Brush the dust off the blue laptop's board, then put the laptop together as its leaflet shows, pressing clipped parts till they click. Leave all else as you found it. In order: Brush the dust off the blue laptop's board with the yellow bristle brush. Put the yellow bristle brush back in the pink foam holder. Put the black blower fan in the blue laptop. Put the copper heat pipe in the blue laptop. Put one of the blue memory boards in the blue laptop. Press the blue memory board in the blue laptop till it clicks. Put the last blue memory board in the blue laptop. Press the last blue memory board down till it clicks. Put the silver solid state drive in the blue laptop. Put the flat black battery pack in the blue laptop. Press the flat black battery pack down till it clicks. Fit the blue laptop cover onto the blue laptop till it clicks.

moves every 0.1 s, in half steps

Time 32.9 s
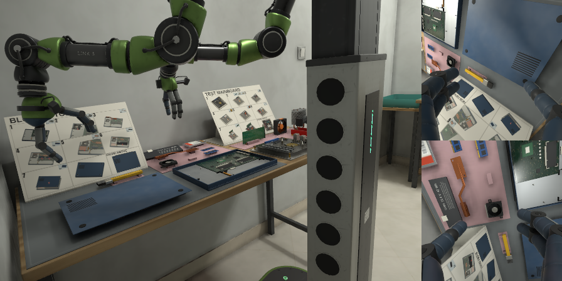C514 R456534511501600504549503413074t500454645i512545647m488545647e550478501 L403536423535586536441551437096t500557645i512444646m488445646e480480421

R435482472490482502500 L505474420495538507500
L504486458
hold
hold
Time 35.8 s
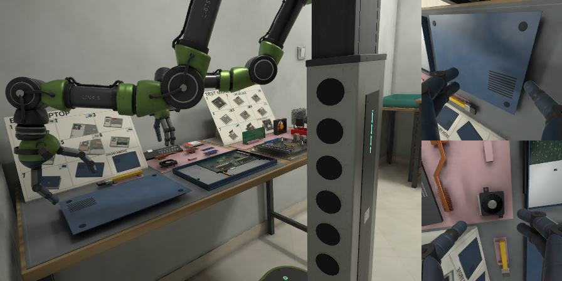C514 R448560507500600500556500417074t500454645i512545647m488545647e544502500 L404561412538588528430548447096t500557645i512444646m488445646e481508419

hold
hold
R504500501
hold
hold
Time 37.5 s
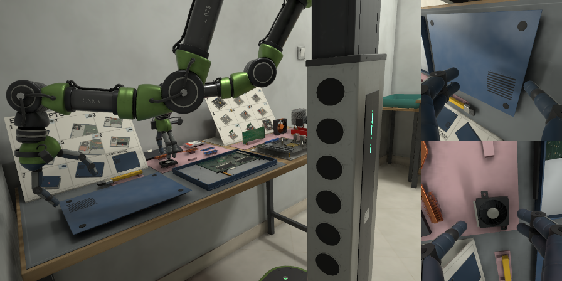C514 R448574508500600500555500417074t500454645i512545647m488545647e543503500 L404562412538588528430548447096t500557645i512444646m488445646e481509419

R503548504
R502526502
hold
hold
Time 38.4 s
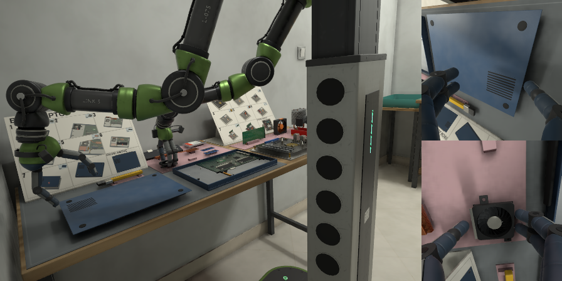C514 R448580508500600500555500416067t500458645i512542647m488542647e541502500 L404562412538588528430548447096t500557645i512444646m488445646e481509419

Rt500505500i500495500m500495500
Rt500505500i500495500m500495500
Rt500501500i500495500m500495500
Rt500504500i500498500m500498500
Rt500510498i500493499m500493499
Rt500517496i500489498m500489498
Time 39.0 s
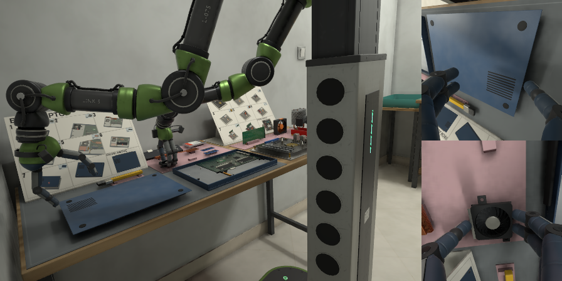C514 R448580508500600500555500416058t500462645i512537647m488537647e541502500 L404562412538588528430548447096t500557645i512444646m488445646e481509419

Rt500518496i500487498m500487498
Rt500517497i500486498m500486498
Ri500485498
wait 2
R504474499
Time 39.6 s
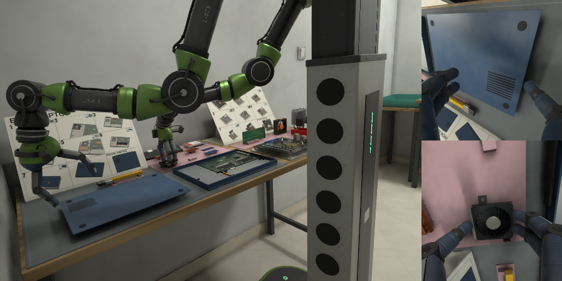C514 R448580508500600500555500416056t500463645i512537647m488537647e541502500 L404562412538588528430548447096t500557645i512444646m488445646e481509419

R507452495
R528446474
R551458447500498500500
R573476427500496500500
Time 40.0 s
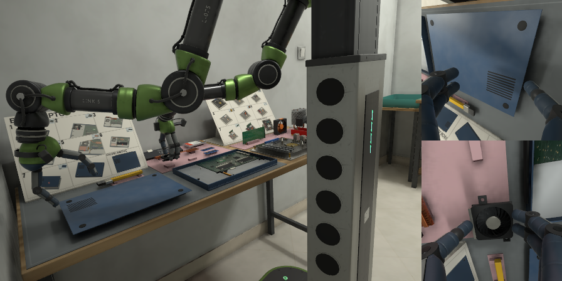C514 R453573503500600500555500417056t500463645i512537647m488537647e547505499 L404562412538588528430548447096t500557645i512444646m488445646e481509419

R581486415500494500500
R585494412
R585498412500494498500
R583502412500494498500
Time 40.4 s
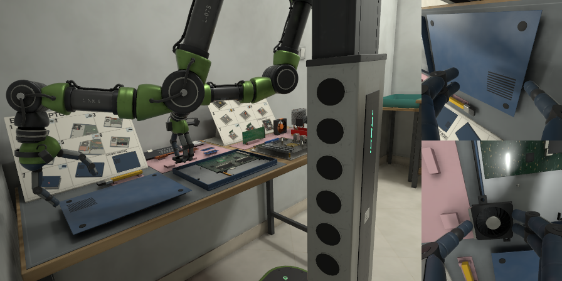C514 R467571488500600500558501419056t500463645i512537647m488537647e560510496 L404562412538588528430548447096t500557645i512444646m488445646e481509419

R578508418
R556522442
R533534469500498500500
R512530489
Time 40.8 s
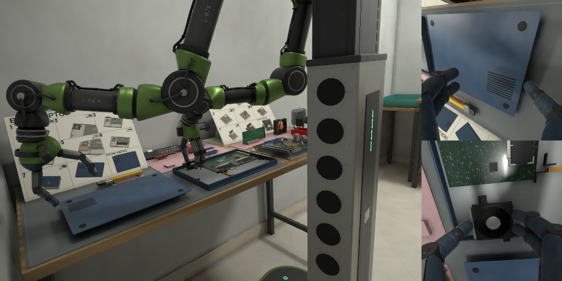C514 R476575479500600501560501420056t500463645i512537647m488537647e567512495 L404562412538588528430548447096t500557645i512444646m488445646e480509419

R506518497
hold
hold
hold
hold
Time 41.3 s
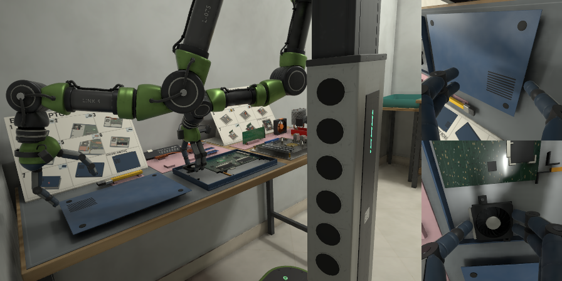C514 R476577479500600501560501420056t500463645i512537647m488537647e567512495 L404562412538588528430548447096t500557645i512444646m488445646e480509419

R503502504499500496500
R505508505499502494500
R503512506
R503514504
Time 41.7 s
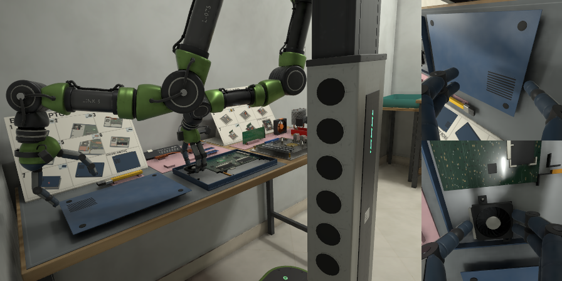C514 R476579479503600500559499419056t500463645i512537647m488537647e566512495 L404562412538588528430548447096t500557645i512444646m488445646e480509419

R502514502
R502512502
R504508501
hold
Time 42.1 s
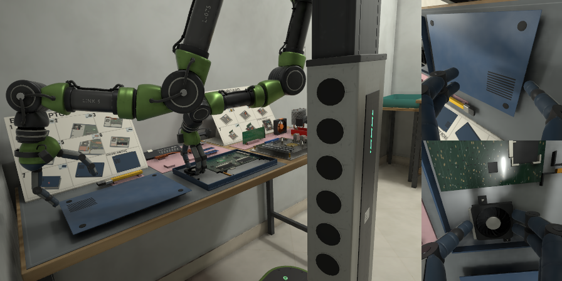C514 R476581479503600500559499419056t500463645i512537647m488537647e566512495 L404562412538588528430548447096t500557645i512444646m488445646e480509419

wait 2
Rt500513498i500489498m500489498
Rt500504500i500496500m500496500
Rt500499500i500501500m500501500
Rt500498500i500502500m500502500
Rt500497500i500503500m500503500
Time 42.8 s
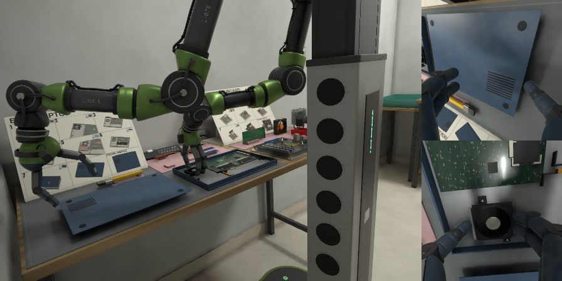C514 R477581479502600500559499419060t500461645i512538647m488539647e566512495 L404562412538588528430548447096t500557645i512444646m488445646e480509419

Rt500496500i500504500m500504500
Rt500495500i500504500m500504500
hold
hold
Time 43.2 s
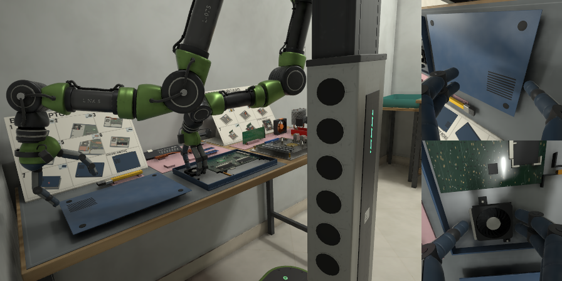C514 R477581479503600500559499419069t500456645i512542647m488542647e566512495 L404562412538588528430548447096t500557645i512444646m488445646e480509419

hold
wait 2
R500460502t500509501i500492500m500492500
R498426511500504500500t500513501i500488500m500488500
R486418543498516500500t500512500i500488500m500488500
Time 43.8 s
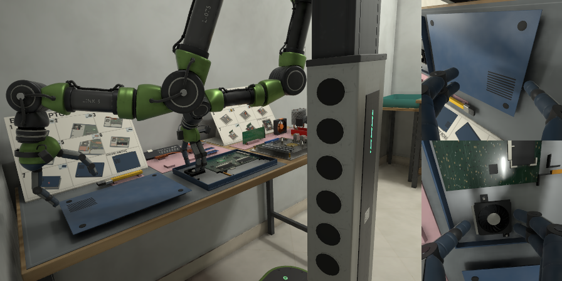C514 R476575480502600500559499419058t500462646i512537647m488537647e566512495 L404562412538588528430548447096t500557645i512444646m488445646e480509419

R473438581496528499500t500512500i500488500m500488500
R461466612494538499500t500513500i500488500m500488500
R455482625492544500500t500512500i500488500m500488500
R454492631492546500500t500512500i500487500m500487500
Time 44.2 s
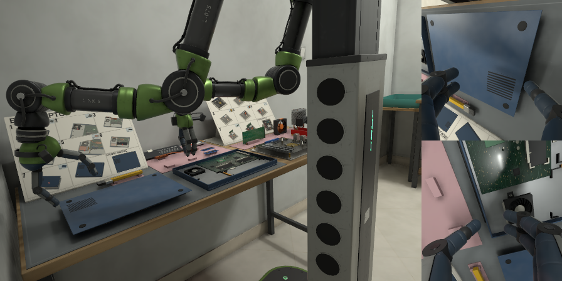C514 R470568496503600496542495409029t500477646i512523647m488523647e561511498 L404562412538588528430548447096t500557645i512444646m488445646e480509419

R452492632494546499500t500505499i500496499m500496499
R455492633494546499500t500514494i500489496m500489496
R455492633494546499500t500503499i500498499m500498499
R455494633494548499500t500512495i500490497m500490497
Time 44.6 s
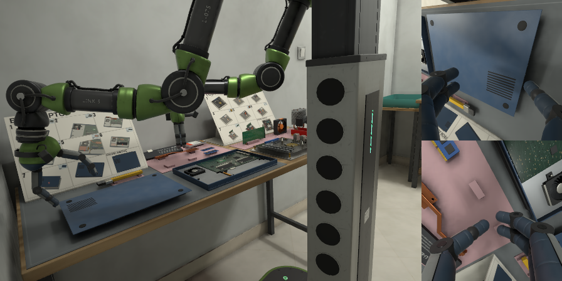C514 R461567519501600490515490402007t500489643i512513645m488513645e550506505 L404562412538588528430548447096t500557645i512444646m488445646e480509419

R454494629494546499500t500496503i500501502m500501502
R461500612496540501500t500502500i500498500m500498500
R470504587496530501500t500510496i500491497m500491497
R486506552498518500500t500496502i500502501m500502501
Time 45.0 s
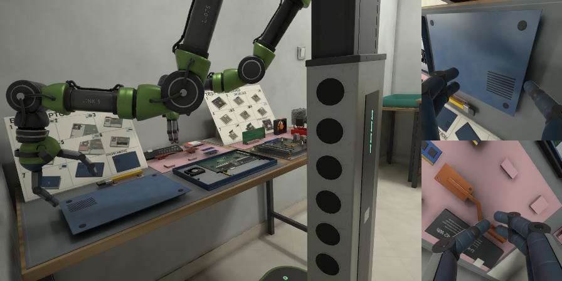C514 R453567538499599487491486401001t500492643i512510645m488510645e537499513 L404562412538588528430548447096t500557645i512444646m488445646e481509419

R495502525
Rm500506503
hold
hold
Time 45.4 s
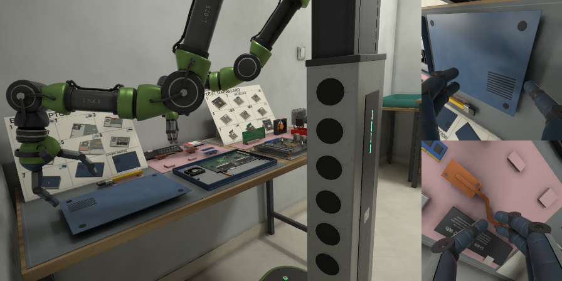C514 R452567542499599486487486402010t500486646i512513646m488513647e535497515 L404562412538588528430548447096t500557645i512444646m488445646e481509419

hold
R506530501500502502500
R508556500
R508566500
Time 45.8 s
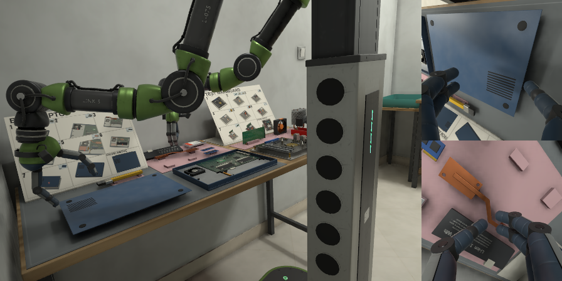C514 R453570542498599486487486402011t500486646i512514646m488513647e535497515 L404562412538588528430548447096t500557645i512444646m488445646e481509419

R506550501
R504528501
hold
hold
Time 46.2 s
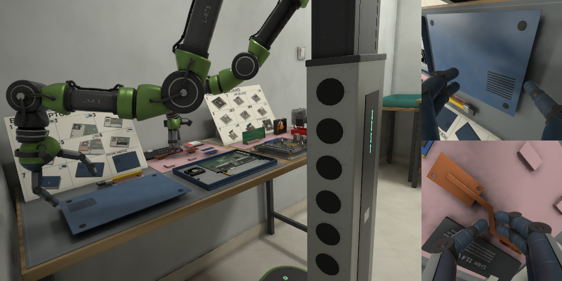C514 R453579542498599486486486402011t500485646i512514646m488513647e533496515 L404562412538588528430548447096t500557645i512444646m488445646e481509419

hold
Rt500505500i500496500m500496500
Rm500495500
Rt500506500i500496500m500495500
Rt500506500i500495500m500494500
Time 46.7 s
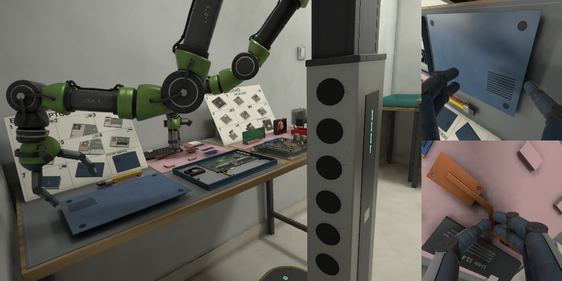C514 R453579542498599486486486402001t500491646i512510646m488509647e533496515 L404562412538588528430548447096t500557645i512444646m488445646e481509419

Rm500495500
Rt500501500i500495500
Rt500504499i500498500m500497499
Rt500508496i500496498m500494497
Rt500509496i500495498m500493497
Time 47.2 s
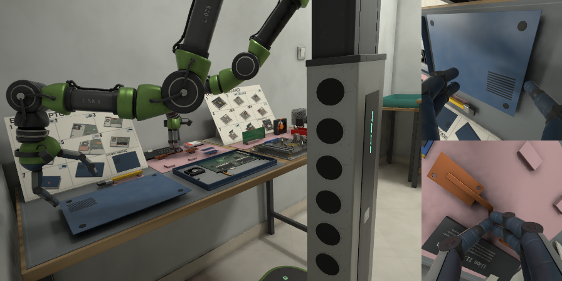C514 R453578542498599486487486402000t500496645i512506646m488506647e534496515 L404562412538588528430548447096t500557645i512444646m488445646e481509419

Rt500508496i500495497
Rt500508496i500494497m500492496
R504486499t500509496
R504462499i500493497m500491496
R515446481
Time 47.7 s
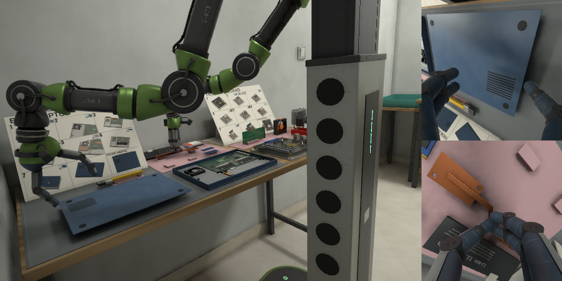C514 R453576542498599486487486402000t500496645i512506646m488506647e534497515 L404562412538588528430548447096t500557645i512444646m488445646e481509419

R535450452
R558466421
R571482403
R575492396
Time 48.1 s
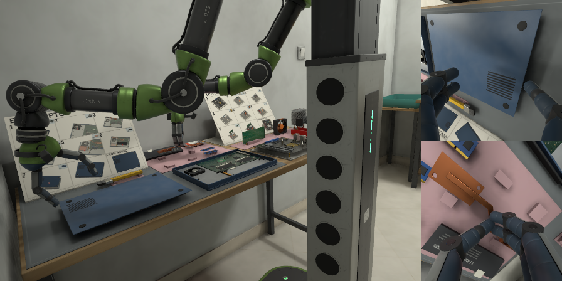C514 R461570531498599487487487402000t500496645i512506646m488506647e545504510 L404562412538588528430548447096t500557645i512444646m488445646e481509419

R575498394498500498500
R575500396
R575500394
R577500393
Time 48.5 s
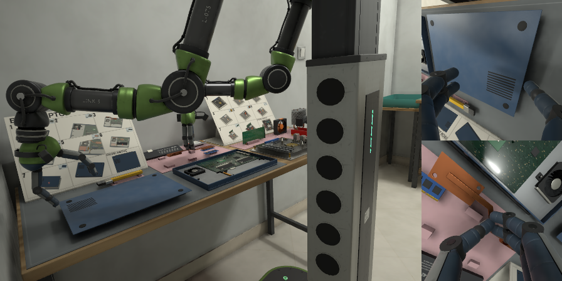C514 R473569513498599486486486402000t500496645i512506646m488506647e559510504 L404562412538588528430548447096t500557645i512444646m488445646e480509419

R575500396
R563512414
R540530445
R519536474
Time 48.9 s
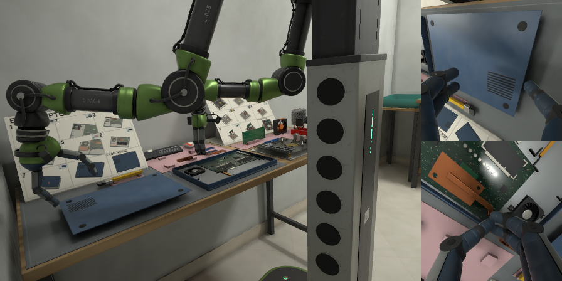C514 R484571498498599486487486402000t500496645i512506646m488506647e569513501 L404562412538588528430548447096t500557645i512444646m488445646e480509419

R509526492
R504512499498500500500
hold
hold
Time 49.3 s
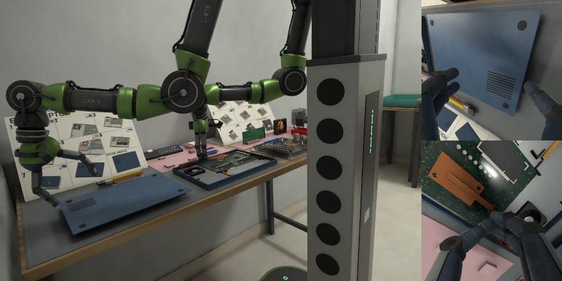C514 R485575497498599486486485402000t500496645i512506646m488506647e569513501 L404562412538588528430548447096t500557645i512444646m488445646e480509419

hold
R502502502
R502508502502498502500
R502512502
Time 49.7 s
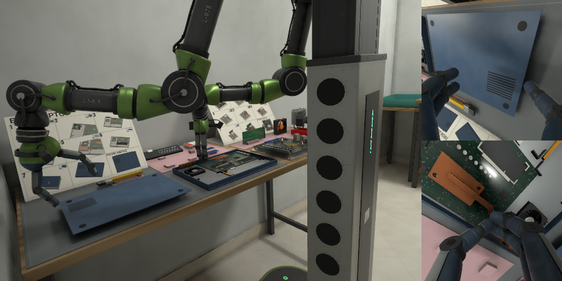C514 R485576497498599486487486402000t500496645i512506646m488506647e569513501 L404562412538588528430548447096t500557645i512444646m488445646e480509419

R502514502
R502514502
R502512502
R502508500
